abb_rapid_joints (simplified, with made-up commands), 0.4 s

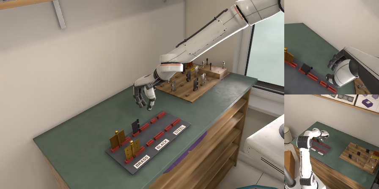R joints -43 18 108 -59 29 64, 574 397 119, 8 1 -100, 97 24 8, 23, tips 22 45 176, 33 88 178, 9 89 178, -14 59 91, -31 56 84. Torso joints 526. Base. Camera -154 782 671, 76 -39 -51, -51 -85 -11
MoveAbsJ [-42.9,18.2,108.0,-59.0,28.9,63.6], v10, fine, tool0;
g_MoveTo 22.6;
Set_thumb [21.5,44.6,176.4];
Set_index [33.1,88.3,177.8];
Set_middle [8.6,88.7,177.8];
Set_ring [-14.3,59.2,91.4];
Set_little [-30.6,55.5,83.7];
Set_torso [525.9];
Set_base [0.0,0.0,0.0];

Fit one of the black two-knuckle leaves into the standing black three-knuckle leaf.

MoveAbsJ [-31.3,14.6,112.5,-49.5,20.5,51.0], v300, fine, tool0;
g_MoveTo 22.8;
Set_thumb [21.6,44.8,176.4];
Set_index [33.0,88.6,177.8];
Set_middle [8.5,88.4,177.8];
Set_ring [-14.2,57.4,93.4];
Set_little [-30.3,55.3,84.1];
Set_base [-0.3,0.2,0.0];
